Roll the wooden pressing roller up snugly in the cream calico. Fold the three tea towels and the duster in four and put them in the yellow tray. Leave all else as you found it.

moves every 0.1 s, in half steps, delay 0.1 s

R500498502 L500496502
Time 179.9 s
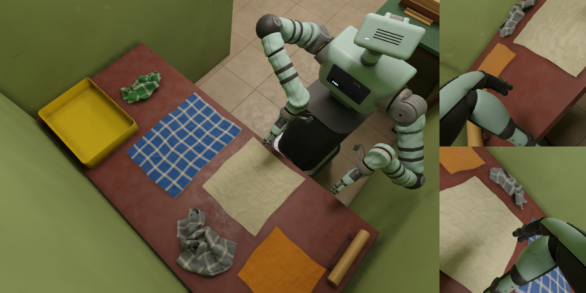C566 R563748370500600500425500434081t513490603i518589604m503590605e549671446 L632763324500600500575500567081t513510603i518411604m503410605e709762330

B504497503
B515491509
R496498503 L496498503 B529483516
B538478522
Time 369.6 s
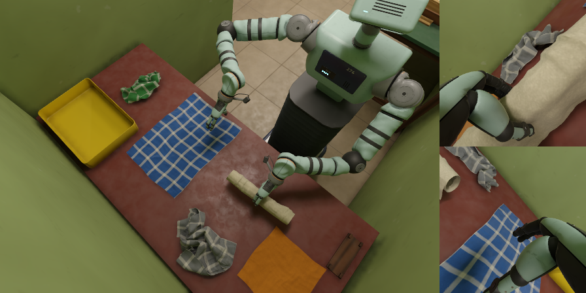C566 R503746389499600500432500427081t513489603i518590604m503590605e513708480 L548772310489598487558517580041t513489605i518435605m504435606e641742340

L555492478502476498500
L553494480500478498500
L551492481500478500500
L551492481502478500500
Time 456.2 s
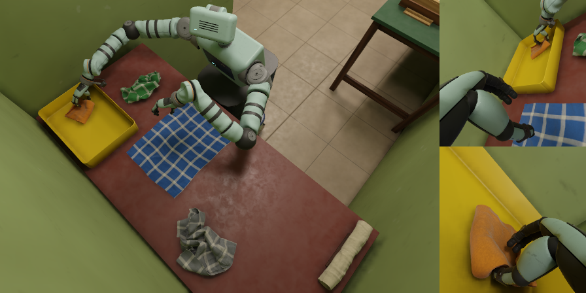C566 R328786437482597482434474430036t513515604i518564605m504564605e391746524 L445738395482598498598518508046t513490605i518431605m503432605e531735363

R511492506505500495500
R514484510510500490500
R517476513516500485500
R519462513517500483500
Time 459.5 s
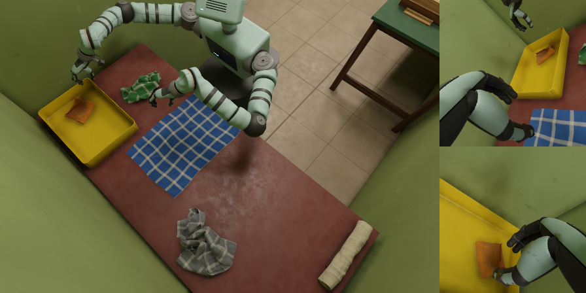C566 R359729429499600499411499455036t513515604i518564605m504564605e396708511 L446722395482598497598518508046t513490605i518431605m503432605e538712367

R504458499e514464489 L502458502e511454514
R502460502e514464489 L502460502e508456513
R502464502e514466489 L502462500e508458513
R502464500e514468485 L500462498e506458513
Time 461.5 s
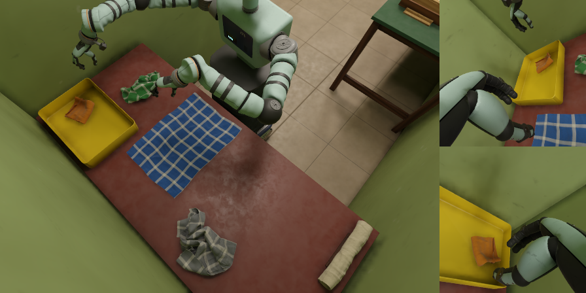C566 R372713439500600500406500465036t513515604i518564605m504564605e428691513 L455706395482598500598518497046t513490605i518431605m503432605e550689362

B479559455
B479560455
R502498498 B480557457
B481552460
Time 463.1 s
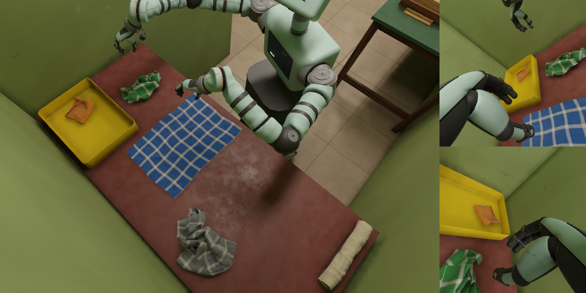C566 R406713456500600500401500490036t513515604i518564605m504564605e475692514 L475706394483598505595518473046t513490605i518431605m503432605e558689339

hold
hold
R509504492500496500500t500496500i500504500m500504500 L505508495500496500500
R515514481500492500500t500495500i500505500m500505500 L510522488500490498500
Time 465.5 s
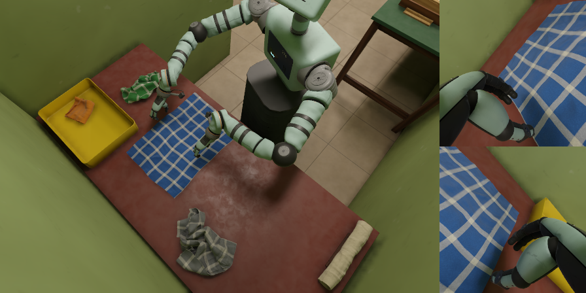C566 R435773411500600500430500429046t513510604i518569605m504569605e480725496 L485773364500600500571500570046t513490605i518431605m503432605e563716338

R505548495 L502548498
R504530501 L502530502
R503512504 L503514504500500502500
hold
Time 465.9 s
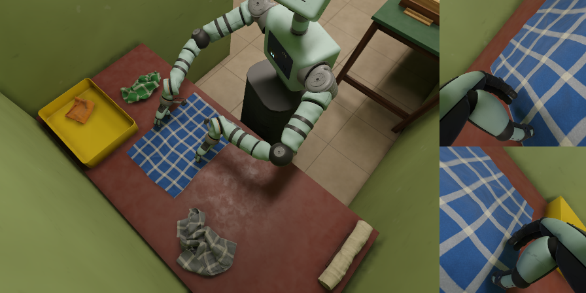C566 R436785409500600500433500426046t513510604i518569605m504569605e483731493 L485785364500600500567500574046t513490605i518431605m503432605e563723341

hold
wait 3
R500498502
L500496502
hold
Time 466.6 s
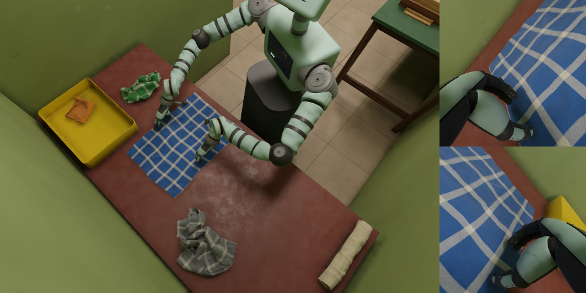C566 R435785409500600500433500426046t513510604i518569605m504569605e483731493 L485785364500600500567500574046t513490605i518431605m503432605e563723341

hold
L502496502
R502498502 L502498502
R503506504 L502506500
R503514504 L504514499
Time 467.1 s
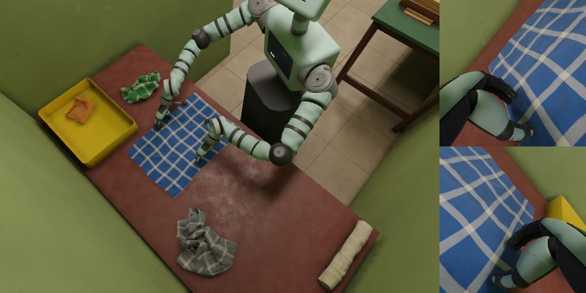C566 R435786409500600500432500426046t513510604i518569605m504569605e483731493 L485786364500600500567500574046t513490605i518431605m503432605e563723341

R503516504 L504516499
R503514504498498500500 L502516500
R503508504 L502510500
hold
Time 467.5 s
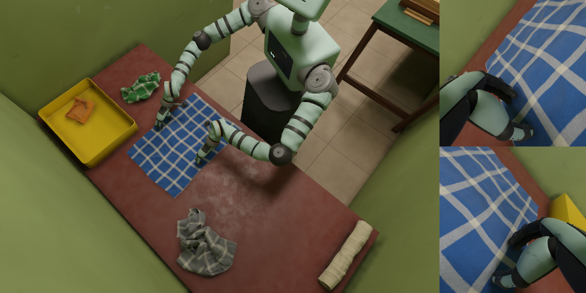C566 R436790410500600500433500426046t513510604i518569605m504569605e484733493 L486790363500600500567500574046t513490605i518431605m503432605e563726342

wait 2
R502498502
R502500502 L502500502
R502504502
R502504502 L500500502
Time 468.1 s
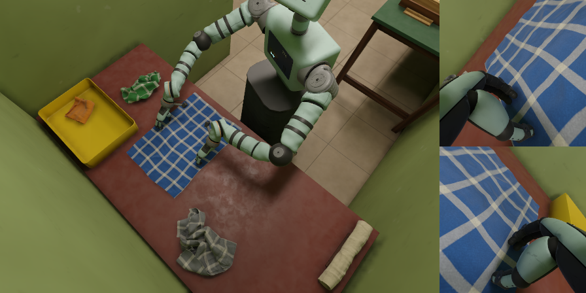C566 R436791410500600499433500426046t513510604i518569605m504569605e484733493 L486790363500600500567500574046t513490605i518431605m503432605e563726342

R502504502
L502500502
hold
L500502500
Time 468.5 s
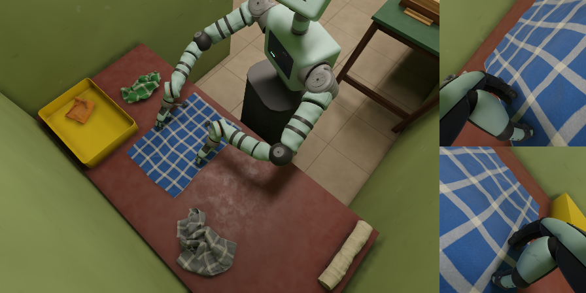C566 R436791410500600499433499426046t513510604i518569605m504568605e484733492 L486791364500600500567500574046t513490605i518431605m503431605e563726342

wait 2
Rt500504500i500497500m500498500 Lt500497499i500503500m500502500
Rt500506500i500495500m500495500 Lt500494500i500505500m500505500
Ri500495500 Li500505500
Ri500495500m500495500 Li500505500m500504500
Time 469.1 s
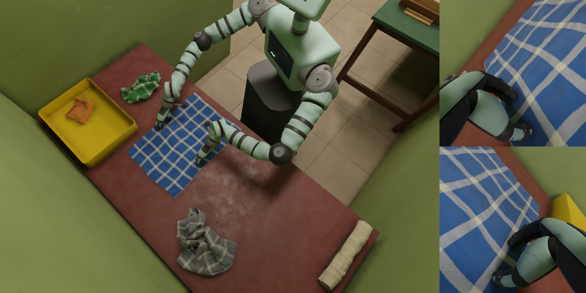C566 R436791410500600499433500426041t512512604i518565605m504566605e484733492 L486791363500600500567500574041t512488604i518434605m503434605e563726342

Rt500505500i500495500m500496500 Lt500496500i500505500m500504500
Ri500495500m500496500 Lt501495500i500505500m500504501
Ri500495500m500496500 Li500505500m500504501
Rt500505500i500495500m500496500 Lt501495500i500505500m500504500
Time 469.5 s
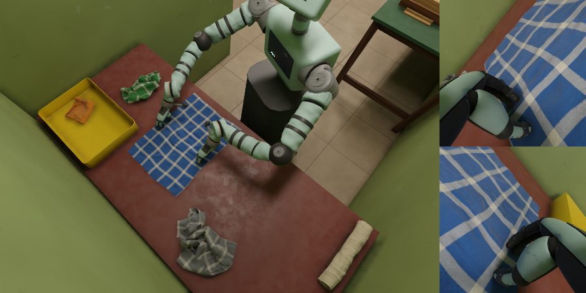C566 R436791410500600500433500426034t512514604i518560605m504561605e484733492 L486791364500600500567500574033t512485605i518440605m503439605e563726342

Ri500495500m500496500 Lt500495500i500505500m500505500
Rt500505500i500495500m500496500 Lt500495500i500505500m500505500
Rt500505500i500495500m500496501 Lt500494500i500505500m500505500
Rt500506500i500495500m500496501 Lt500494500i500505500m500505500
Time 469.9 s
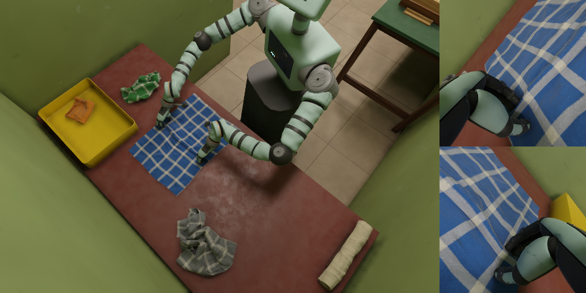C566 R436791410500600500433500426026t512516605i518555605m504556605e484733492 L486791364500600500567500574023t512481605i518446605m503445605e563726342

Rt501506500i500495500m500496500 Lt500494500i500505500m500505500
Rt501507500i500494500m500495500 Lt500494500i500505500m500505500
Rt501507500i500494500m500495500 Lt500493500i500505500m500505500
Rt500507500i500494500m500495500 Lt501493499i500506500m500505500
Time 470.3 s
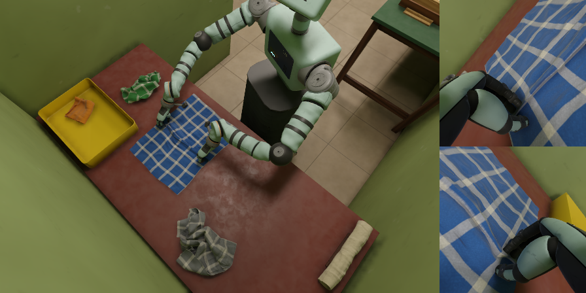C566 R436791410500600500433500426016t512521605i518549606m504551605e484733492 L486791364500600500567500574012t512476605i518451606m503451605e563726342

Rt500507500i500493500m500495500 Lt501492499i500506500m500505500
R500504502t500503499i500493499m500495500 Lt500492499i500507499m500505500
Ri500493498m500495500 Li500508498m500505500
Rm500494499 Lt500498499i500504499m500506499
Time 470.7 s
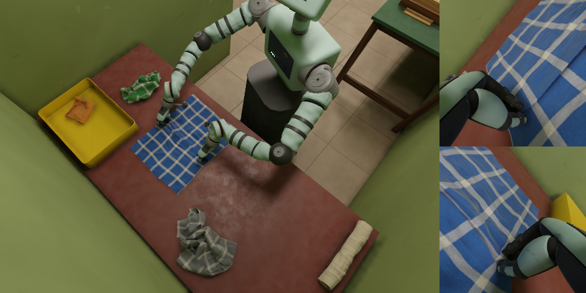C566 R436791410500600499433500426006t513524605i518542605m504544605e484733492 L486790363499600500567500574004t512472605i518456606m503455606e563726342

Rm500495500 Lt501490497i499507497m500503498
Rt500503500m499500500 Lt503475491i498515493m501507496
Rt501517496i498491496m500497498 Lt505463482i497523487m501511493
R502504502t503530488i497483491m501492495 L502502500t506460478i497525486m501513493
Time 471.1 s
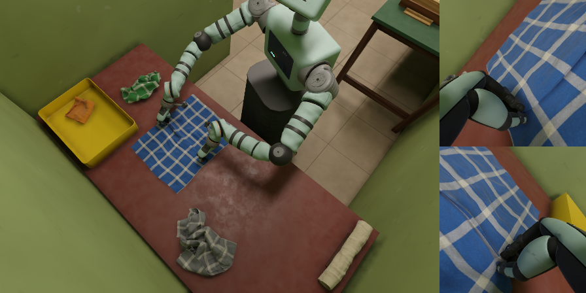C566 R436791410500600499433500426003t513524605i518539604m503541605e484733492 L486791364499600500567500574001t513471605i518458605m504457605e563726342

Rt505536481i497477486m501489493 Lt505462478i497526485
Rt505535481i498477485m501490494
L504504499t505462478i496526485
R502506502t504535481m501491495 Lm500512493
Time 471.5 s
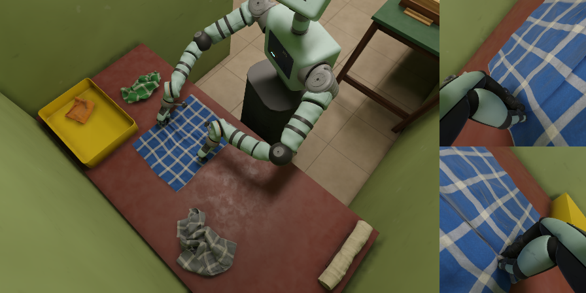C566 R436791410500600499433500426000t514529604i518538604m504537603e484733492 L485790364499600500567501574000t513470605i518458605m504458605e563726342

Lm500513492
R502504502t504535480m501490494 Lt505461477
L502502500
hold
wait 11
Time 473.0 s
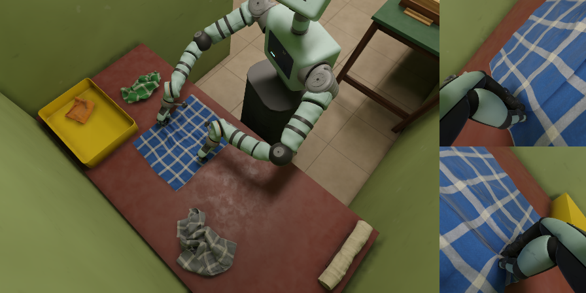C566 R436791410500600499433499426000t514529604i518539604m504536603e484733492 L486790363499600500567501574000t513470605i518458605m504459605e563726342

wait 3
R502494502 L502494500
R502482500502502500500 L502484500500502498500
R502464500t504535481 L502468502
R504448499 L502452502m500511493
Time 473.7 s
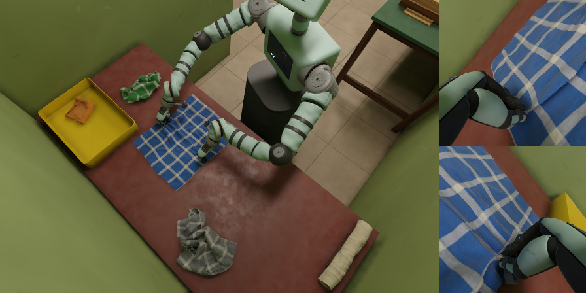C566 R436789409500600500433500426000t514529604i518539604m504536603e484733492 L485788363500600500568500573000t513470605i518459605m504460604e563725341

R504436501500502502500 L502440502t505466479
R504432501 L502434502500502500500t507471482
R502430502498500500500 L502432502
R502430502496500501500 L500432502498500500500
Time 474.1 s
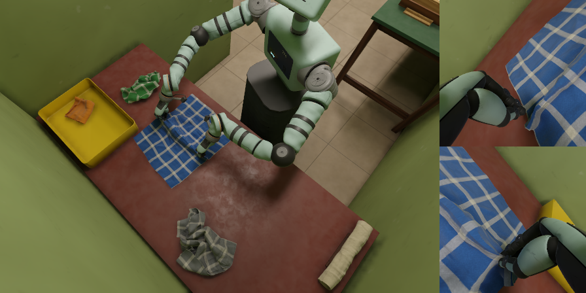C566 R436775409499600500432500427000t514530604i518539605m504536603e481728495 L486775363500600500568500573000t511460602i517465603m504461604e563720339

R502432502496500503500 L500430500496500503500t505482491i498510495m500505497e495460493
R503432504497502505500 L500430500496500503500t504483491i499509495
R505432503497502505500 L500430502494502503500t504484492i498509495
R505430503497502505500 L500432500495502505500t504487494i499507496m501504498
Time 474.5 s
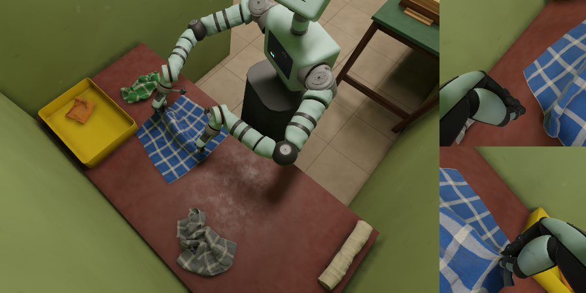C566 R436760410497600497431496427000t514530604i518539605m504536603e479722498 L485760363498600497569503573000t510460602i517463604m503461604e563711337

R507432503495504505500 L497432496495504507500t504484492i500509495
R507432505495506505500 L493432493495506505500t502492496i501504498m500502499
R507432505493510505500 L490434490495510505500t502500500i503499501m500500501
R509436507493514507500e493472509 L485436486493514507500t501503500i503497502m500499501
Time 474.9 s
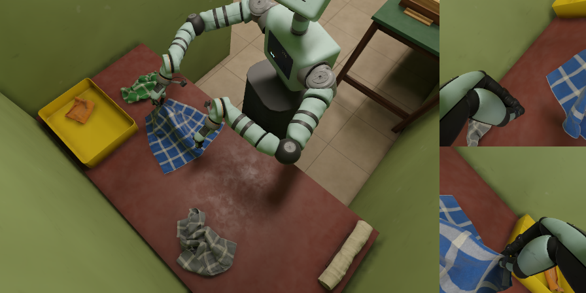C566 R437746410493600494429490430000t514530604i518539604m504536603e477716500 L484745362494600493571509569000t510460602i518463604m502459605e563704336

R510442508492516510500 L478442481492518510500t500504500i501497501
R510452510490520512500 L472452477490520512500
R506464513490526512500 L460464479490524514500m499499500
R503476516492528512500 L450476482492528514500t499502500
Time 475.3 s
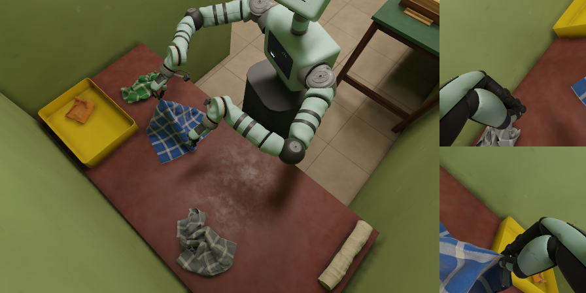C566 R438733412482598488419478445000t514530604i518539604m504536603e475711503 L476733356483598488581521555000t511462602i519462604m503459605e566700334

R499482516494528513500 L443484486494528513500i502496501
R497486517494528513500 L439488486494528513500m500499501
R498490514494528511500 L439492488494528513500
R498494511496526511500 L439494488494528513500e484508511
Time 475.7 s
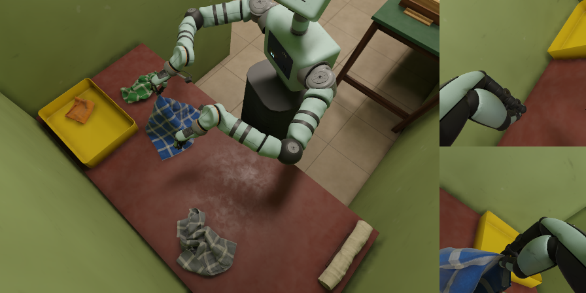C566 R437731415472595488413469462000t514530604i518539605m504536603e475712503 L464731353474596488588529538000t510462601i519463604m502458606e564702335

R497496507496526513500 L439496488497526515500
R499498504496526513500 L439500488497526515500
R496502503498526511500 L439504488498526513500
R494504499500524510500 L439508490500524512500
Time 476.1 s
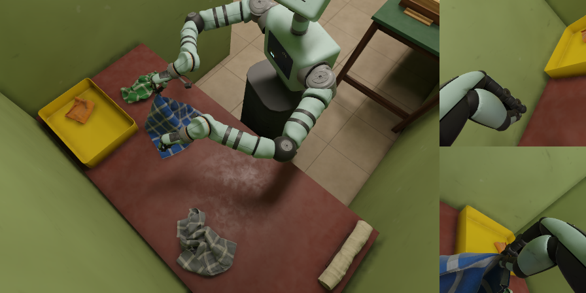C566 R436731416461592491410460481000t515531604i518539605m504535603e476714499 L449731350463592492590538519000t510463601i519463604m502458606e560704338

R493506497500520510500 L442508492500522512500m500501499
R493506497500518510500 L450508494500518510500
R496504499499514508500 L465506498499512508500
R500504498499508504500 L478502500499508506500
